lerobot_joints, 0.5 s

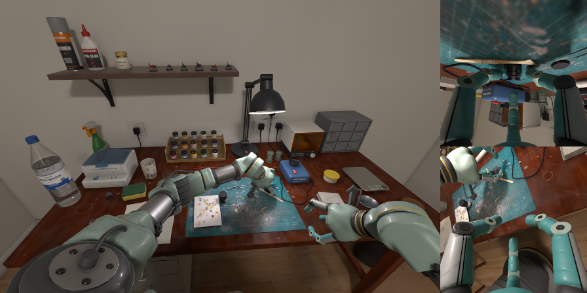R joints 58 16 -57 100 81 -87 -166, 554 72 885, 32 58 -75, -8 -77 -63, 46, tips 0 -31 147, 27 15 147, -26 15 146. L joints 53 37 -53 74 -152 66 129, 708 294 782, 62 -10 -78, -33 87 -36, 45, tips 0 32 146, 26 -15 147, -25 -15 146. Torso joints 315. Camera 95 60 1372, 64 56 -53, 65 -76 0
{"right_j1.pos": 57.7, "right_j2.pos": 16.5, "right_j3.pos": -57.2, "right_j4.pos": 100.0, "right_j5.pos": 80.8, "right_j6.pos": -86.8, "right_j7.pos": -165.8, "right_grip.pos": 32, "right_thumb_x.pos": 0.0, "right_thumb_y.pos": -31.0, "right_thumb_z.pos": 146.6, "right_index_x.pos": 27.2, "right_index_y.pos": 15.3, "right_index_z.pos": 146.6, "right_middle_x.pos": -26.4, "right_middle_y.pos": 15.3, "right_middle_z.pos": 146.3, "left_j1.pos": 53.4, "left_j2.pos": 36.9, "left_j3.pos": -53.3, "left_j4.pos": 73.5, "left_j5.pos": -152.0, "left_j6.pos": 65.6, "left_j7.pos": 129.2, "left_grip.pos": 31, "left_thumb_x.pos": 0.0, "left_thumb_y.pos": 31.7, "left_thumb_z.pos": 146.3, "left_index_x.pos": 25.9, "left_index_y.pos": -14.9, "left_index_z.pos": 146.5, "left_middle_x.pos": -25.4, "left_middle_y.pos": -14.7, "left_middle_z.pos": 146.1, "t1.pos": 315.5}

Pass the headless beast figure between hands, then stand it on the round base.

{"right_j1.pos": 57.7, "right_j2.pos": 16.5, "right_j3.pos": -57.2, "right_j4.pos": 100.1, "right_j5.pos": 80.8, "right_j6.pos": -86.9, "right_j7.pos": -165.7, "right_grip.pos": 32, "right_thumb_x.pos": 0.0, "right_thumb_y.pos": -31.3, "right_thumb_z.pos": 146.6, "right_index_x.pos": 27.8, "right_index_y.pos": 16.1, "right_index_z.pos": 146.6, "right_middle_x.pos": -26.1, "right_middle_y.pos": 14.9, "right_middle_z.pos": 146.3, "left_j1.pos": 55.6, "left_j2.pos": 42.5, "left_j3.pos": -53.6, "left_j4.pos": 84.9, "left_j5.pos": -153.0, "left_j6.pos": 74.0, "left_j7.pos": 131.5, "left_grip.pos": 31, "left_thumb_x.pos": 0.0, "left_thumb_y.pos": 30.3, "left_thumb_z.pos": 146.5, "left_index_x.pos": 26.4, "left_index_y.pos": -15.4, "left_index_z.pos": 146.5, "left_middle_x.pos": -25.7, "left_middle_y.pos": -14.9, "left_middle_z.pos": 146.1, "t1.pos": 315.5}
